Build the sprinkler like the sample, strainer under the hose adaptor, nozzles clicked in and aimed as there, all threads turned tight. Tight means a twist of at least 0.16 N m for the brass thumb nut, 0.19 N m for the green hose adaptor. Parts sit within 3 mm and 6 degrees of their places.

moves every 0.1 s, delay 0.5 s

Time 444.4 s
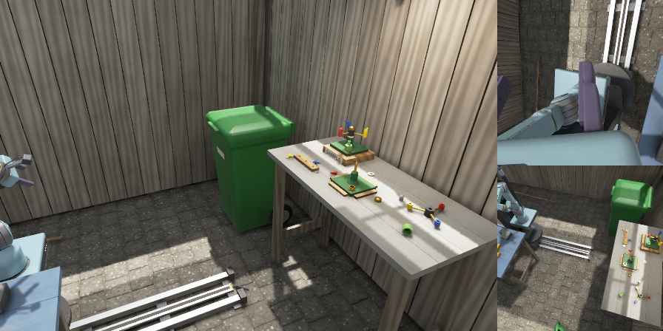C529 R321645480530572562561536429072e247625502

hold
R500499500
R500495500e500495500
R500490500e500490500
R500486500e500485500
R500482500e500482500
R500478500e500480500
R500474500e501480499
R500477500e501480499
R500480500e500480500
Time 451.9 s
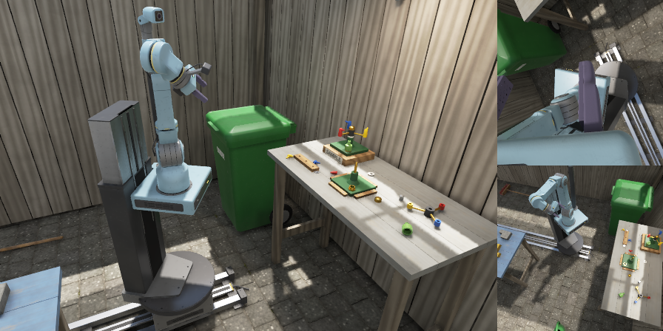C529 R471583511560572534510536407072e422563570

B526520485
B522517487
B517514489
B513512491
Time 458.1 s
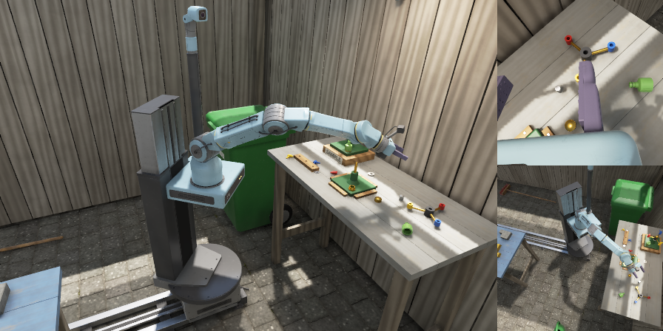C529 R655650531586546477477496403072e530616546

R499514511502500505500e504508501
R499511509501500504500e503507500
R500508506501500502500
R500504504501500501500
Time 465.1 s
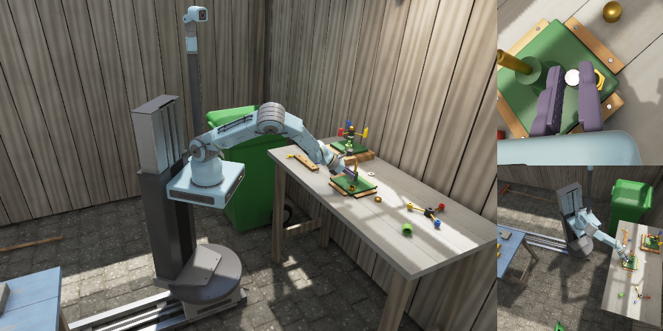C529 R621690564584551484482499402015e524613539

R500504500
R500505500
R500506500
R500506500
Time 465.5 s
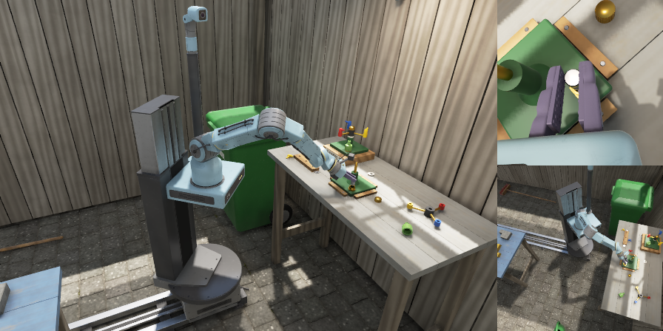C529 R622693562585551484482499402015e524616537

hold
hold
R500507500
R500510501
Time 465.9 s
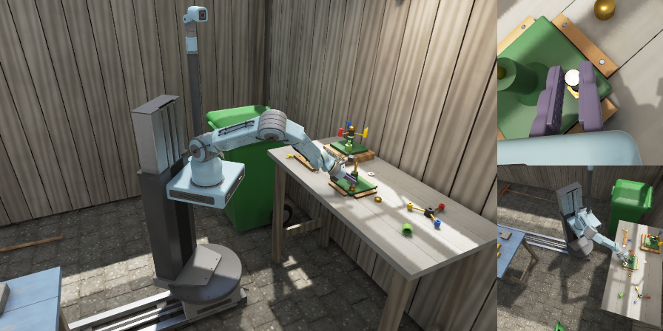C529 R622695562585551484482499402015e525617537

R500513500
R501513500
R500515500
R500518500
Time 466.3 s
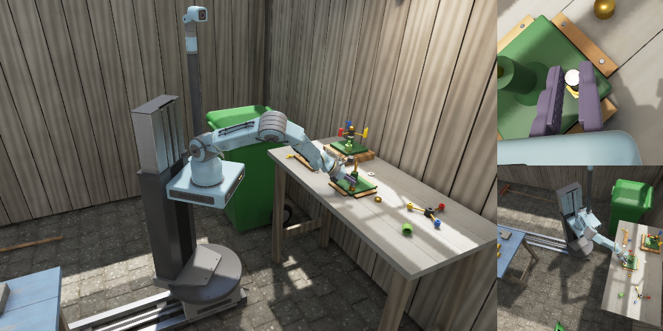C529 R621695562585550484482499402015e525618536

R500518500500500503500
hold
hold
hold
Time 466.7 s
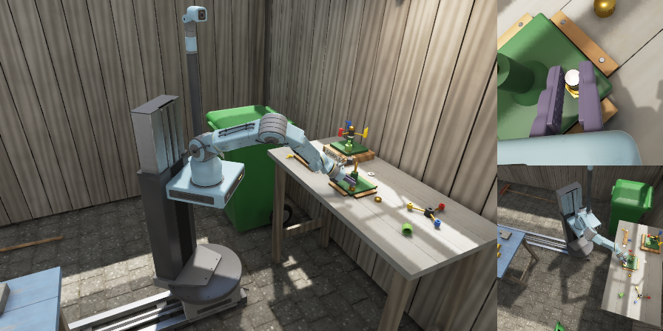C529 R621696562586549484482499402015e526620535

R500506500
R500501500500500503510
R500500500500500502508
R500499500
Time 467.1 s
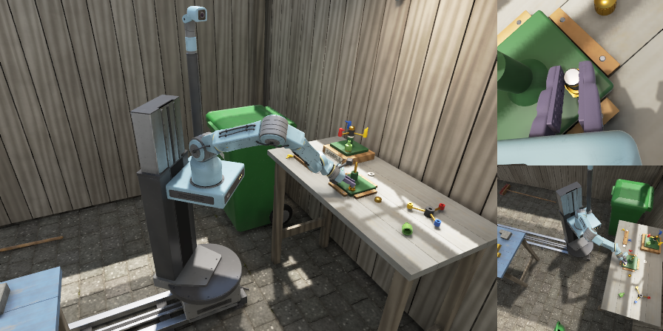C529 R622698562586549484482499402015e526621535

hold
R500498500
R500494500
R500490500
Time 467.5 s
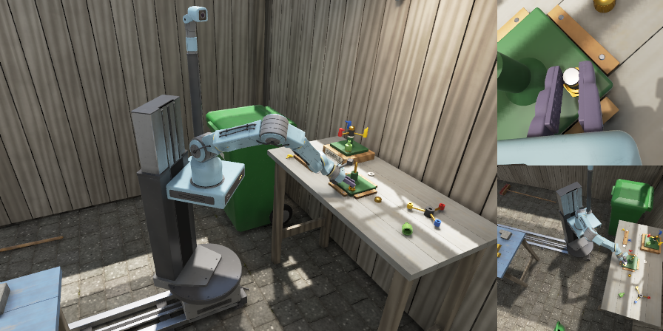C529 R621698562585551484482499402023e526620536

R499493505
R499499511
R499503509
R500504503
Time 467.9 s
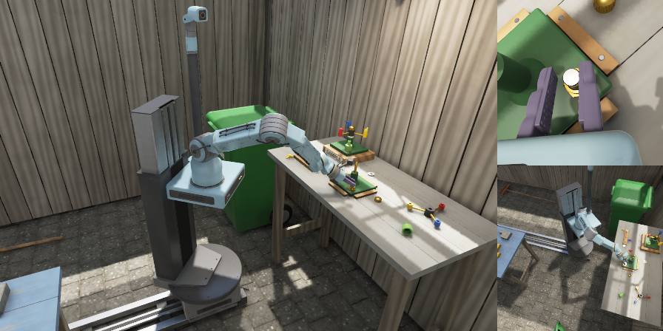C529 R622697562585551484482499402023e526619536

R500505500
R500508500
R500510499
R500513499
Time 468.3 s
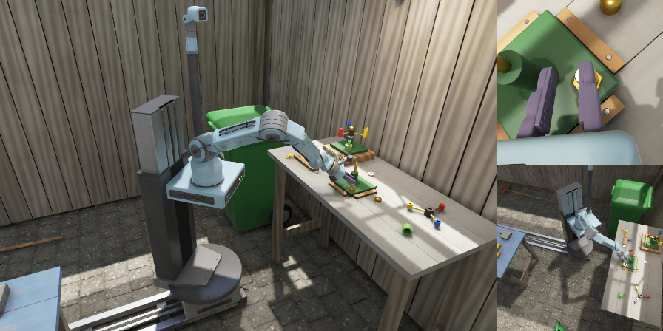C529 R621695565585551484482499402023e526618538

R500516499
R500518499
hold
R500516499
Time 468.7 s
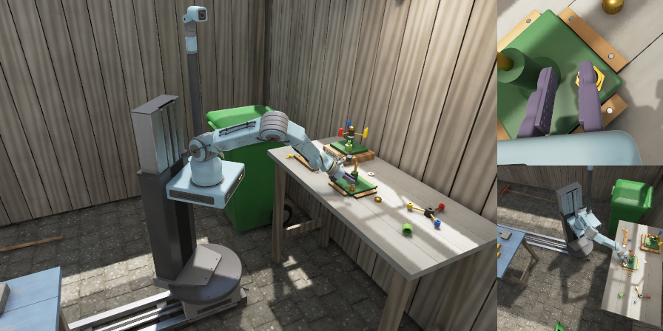C529 R621696565585549484482499402023e527619538

hold
hold
R500508499
R499502500
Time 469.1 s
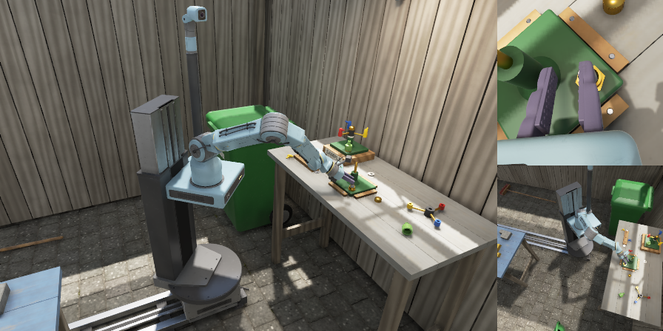C529 R621696565586548484482498402023e527620537

R499497500
R499493499
R500489492
R499490487
R498494489
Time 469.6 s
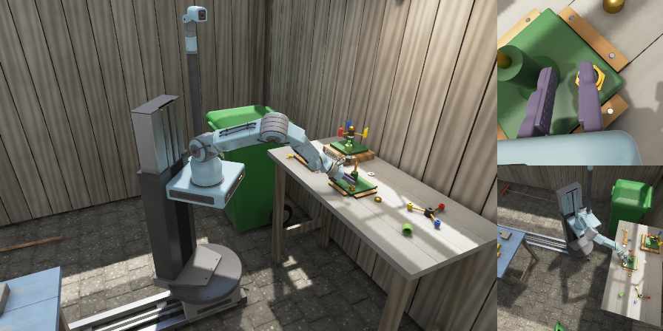C529 R621696565585549484482499402023e527619538

hold
hold
hold
R502505507
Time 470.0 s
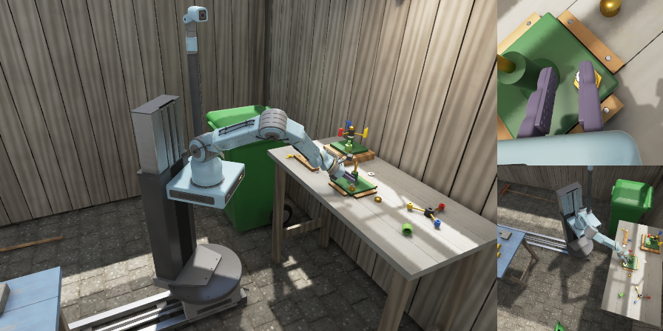C529 R621693563585551484482499402023e524615538

R503510514
R503510511
R501507503
R500507500
R500508501
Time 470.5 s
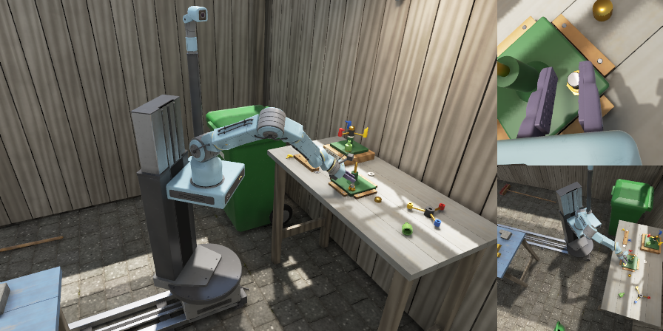C529 R620692562585551484482499402023e524616538

R500509500
R500512500
R499513499
hold
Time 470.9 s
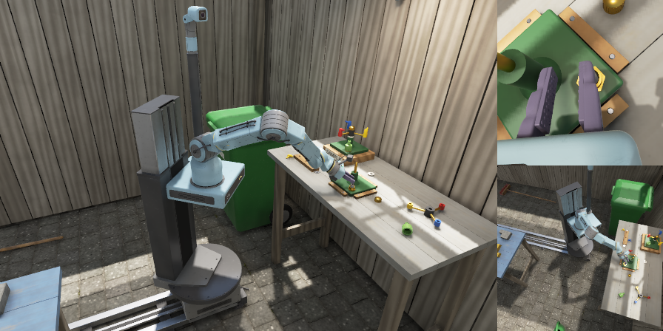C529 R621696565585551484482499402023e527618539

R499513498
R498513497
hold
hold
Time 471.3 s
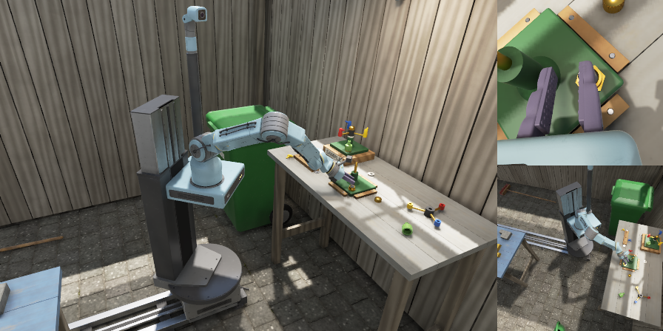C529 R621696565586549483482498402023e527620538

hold
R499507499
R500502500
R500497500
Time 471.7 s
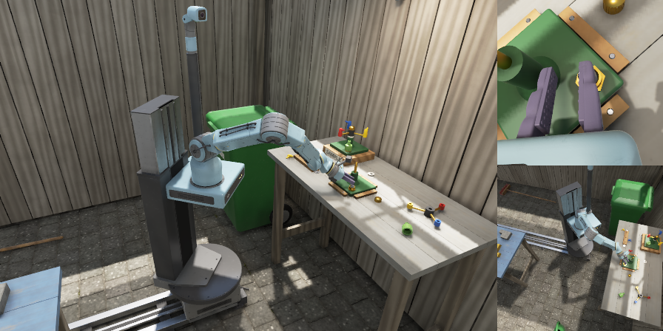C529 R621696565586548484482498402023e527620537

R500493499
R499489494
R498490489
R499494491
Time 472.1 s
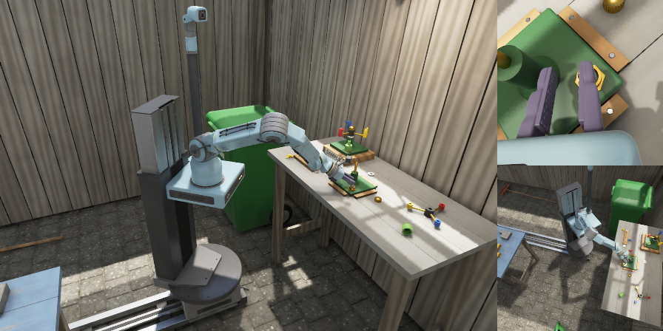C529 R621696565585549484482499402023e527619538

R500498496
hold
hold
R501505507
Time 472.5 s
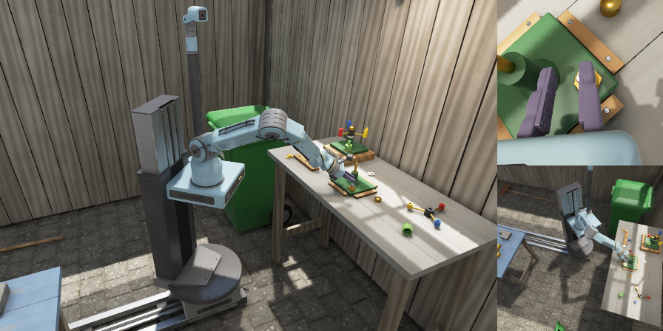C529 R621693563585551484482499402023e524615538

R501510512
R501510510
R500506502
R500506500
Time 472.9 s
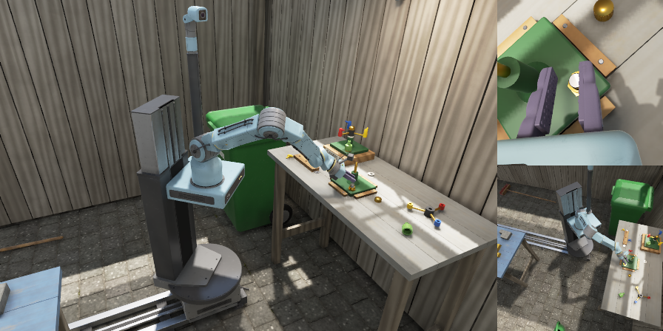C529 R621692562585551484482499402023e524615538

R500508500
R500509500
R500512500
hold
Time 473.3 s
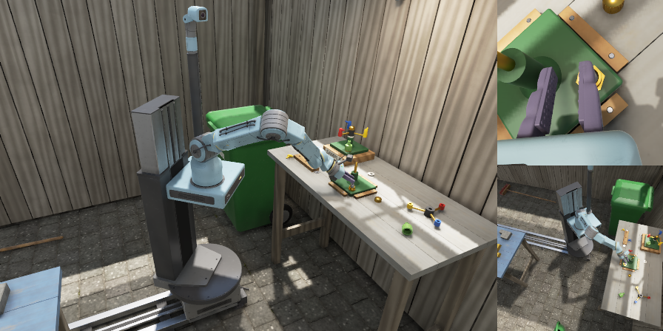C529 R621696565585551484482499402023e526618539

R500512499
R500512498
R500512497
hold
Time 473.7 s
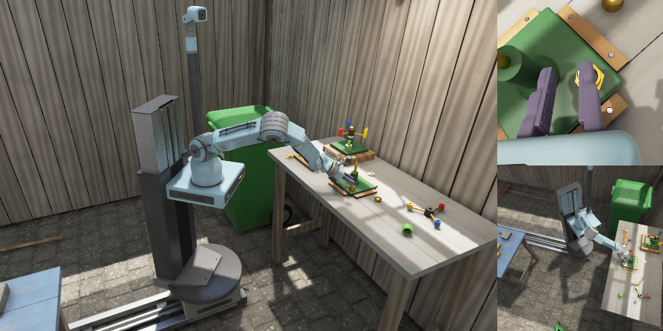C529 R621696565586549483482498402023e527619538

hold
R500507499
R500501500
R500497500
R500492499
R499489494
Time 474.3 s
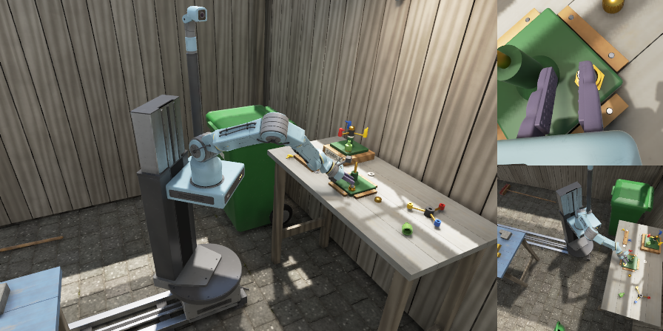C529 R621696565586548484482498402023e527620537

R498490489
R498495491
hold
R500500500
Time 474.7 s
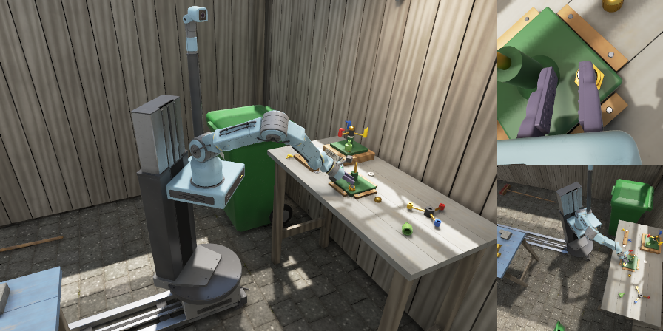C529 R621695565585551484482499402023e526617539

hold
R501500497500500500513
R507501481500503501500
R513502464501507502524
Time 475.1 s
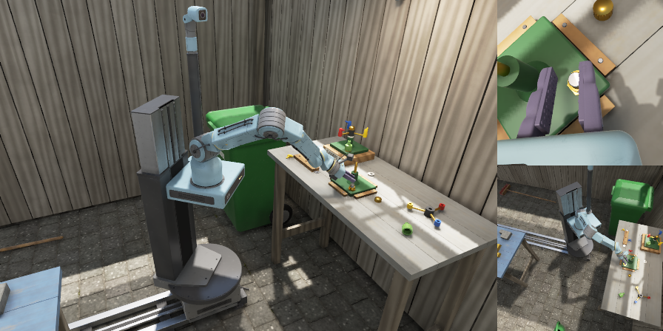C529 R620692562585551484482499402023e524615538

R515503456501509502500
R515502455501509502513
R516502455501509502500
R516501455501509502512
R515502456501509501500
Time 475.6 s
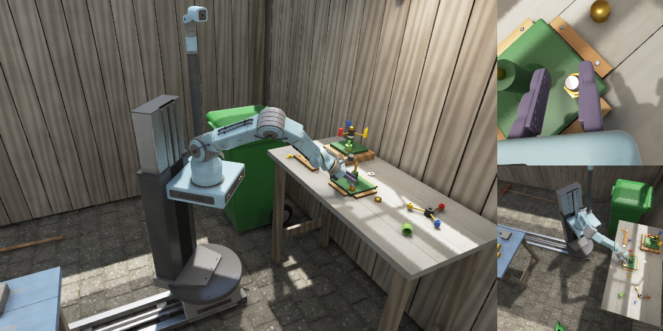C529 R622692556584552481479499402042e524615537

R514502456501509501500e508513500
R515503455500509501500
R516503456500509501500
R516504456500509501500
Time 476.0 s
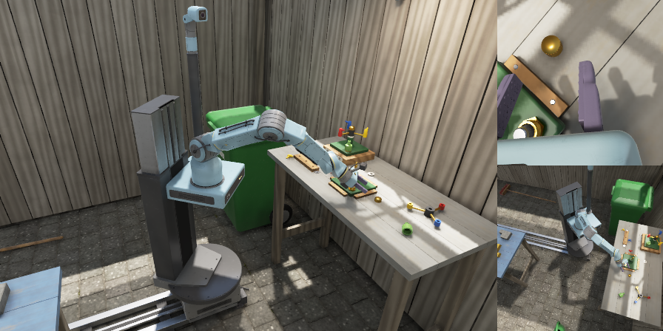C529 R629693537579555471466500406064e526618537

R516505457500508501500
R515506458500508501500
R515507461500508501500
R510505474500506501500
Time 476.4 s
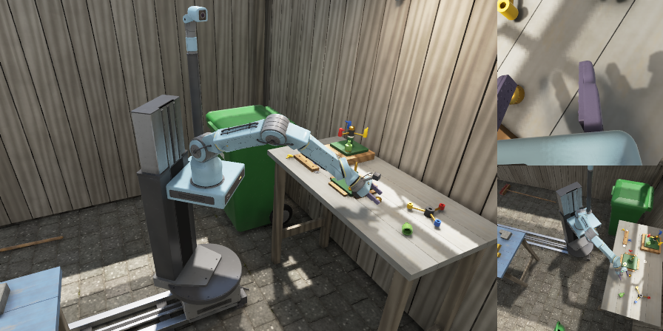C529 R636694517573556461453500412068e530624538

R504503490
hold
hold
hold
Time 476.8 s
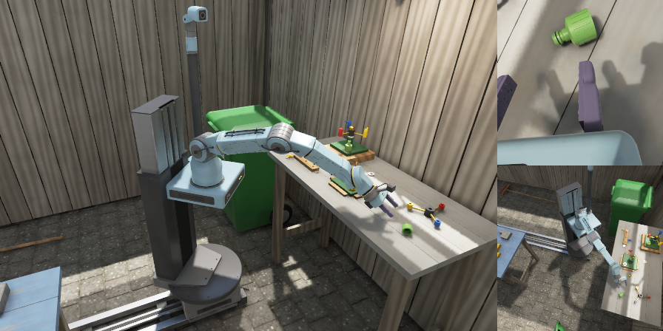C529 R643696499567557453443500418068e536638539

hold
R504508497500495499496
R507516495501491499495
R507519493501492500500
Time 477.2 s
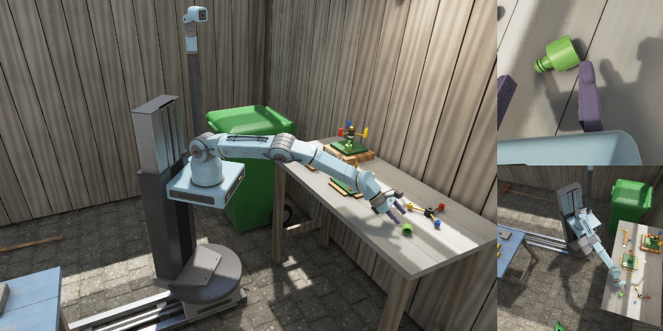C529 R645697494565558450440499420068e537642539

R506514495500495500500
R506512497
R505511497
hold
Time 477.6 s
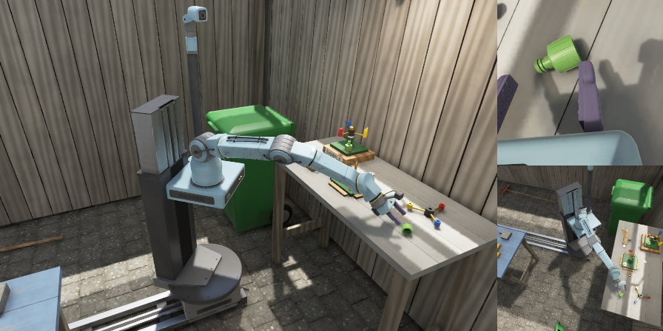C529 R646700493568557455445500417063e536646536

R501502500
hold
hold
hold
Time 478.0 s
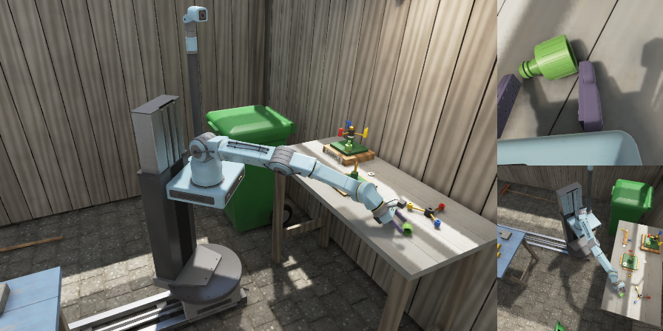C529 R648706491570558458449500414063e537655536

R501499501500499500495
R501500502500499500460
R500500501500500500460
R500500501500500500460
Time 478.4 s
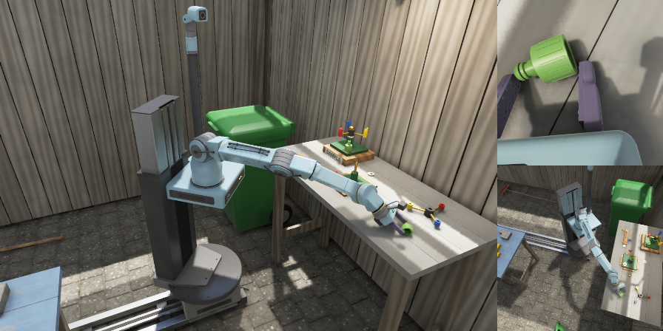C529 R649707491570558458448500414063e538656536

R500500500500500500490
R500500500500500500490
R500500500500500500490
hold
hold
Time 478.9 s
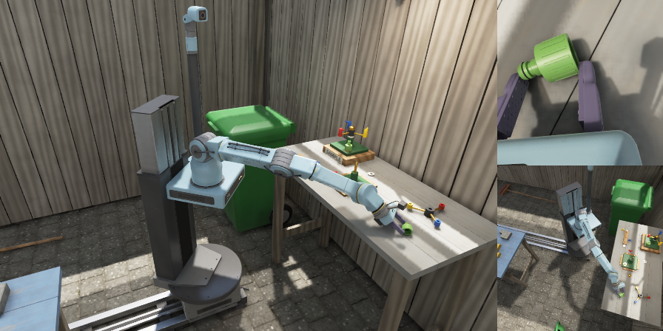C529 R649706492570557458449500414053e538656536

R497492504
R493485510
R486485517
R482494522e492459502
R479496525e489463500
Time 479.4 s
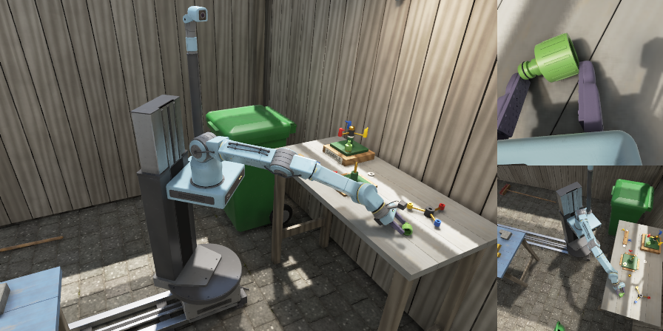C529 R649707492570558458449500414052e538656536

R475496530e486465497
R472496534
R472497535
R473498536
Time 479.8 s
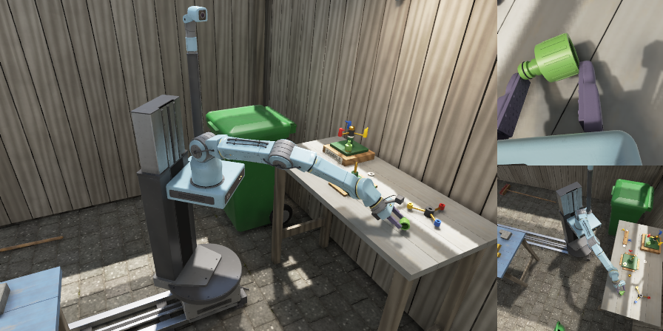C529 R645702497571557459449500414052e535640537

R473499536
R472500536
R473502534
R476503531
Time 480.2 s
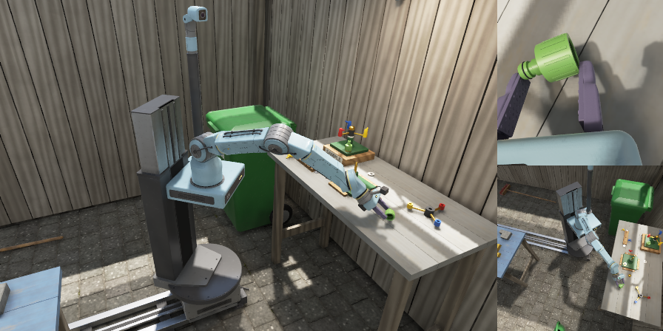C529 R634700511571557459450500414052e529626535

R487502517
R497501505500500500500
hold
hold
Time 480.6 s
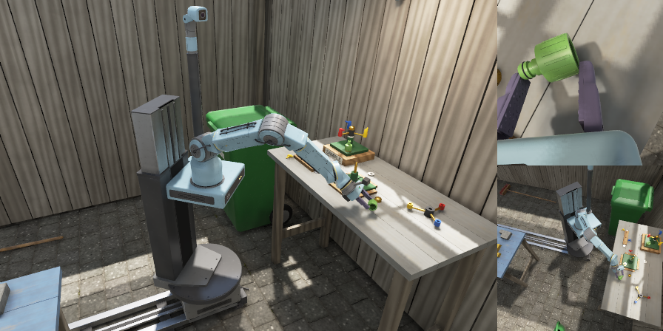C529 R622700526571558459450500414052e524618536

R500505500
R500510500
R500512500
R500509500
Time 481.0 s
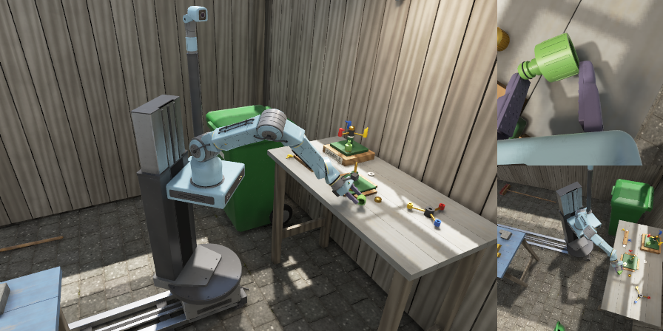C529 R617701532571557459449500414052e524616536

R500507500
R500505500
hold
hold
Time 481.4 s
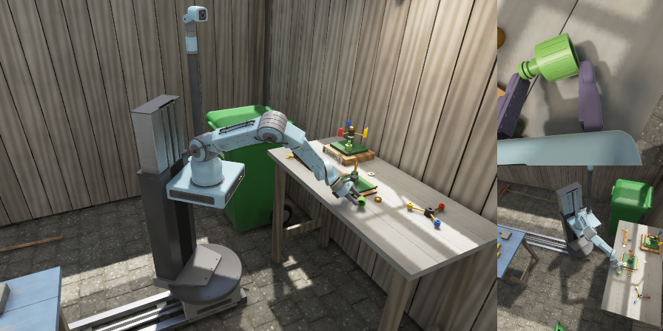C529 R617704533571557459450500414052e525619536

hold
R500500500500500500511
hold
hold
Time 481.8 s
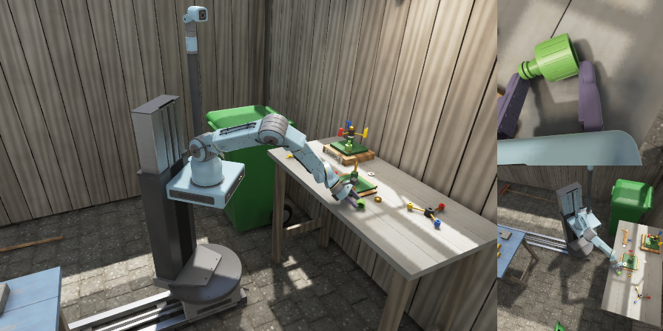C529 R617706533571557459449500414052e526621535

hold
hold
R499498499
R496493500
R492485503
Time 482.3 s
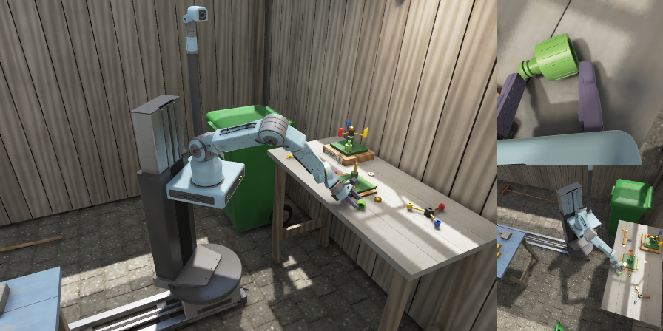C529 R617706533571557459449500414064e526621535

R493485504
R497492502
hold
hold
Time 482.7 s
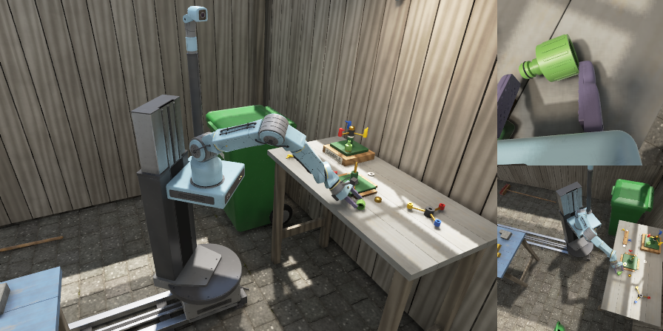C529 R617706532571557459449500414064e525619535

R503498502492495510491e506494514
R506497504484489519483
R507496506482486522500e515484541
R505497504483486522485e516483549
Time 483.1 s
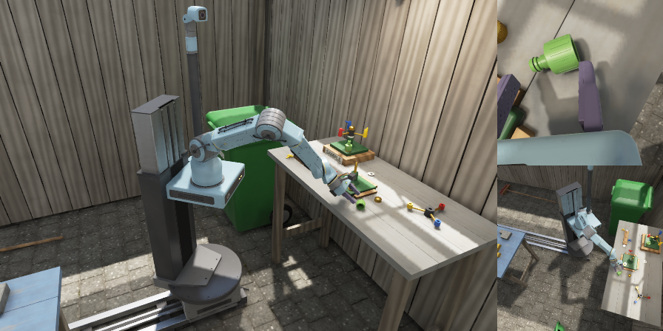C529 R614701533571557459450500414064e523615536

R505496504485487521500e514487547
R505495504487488519500
R505496503489488518492
R505497504489486519500e503508493
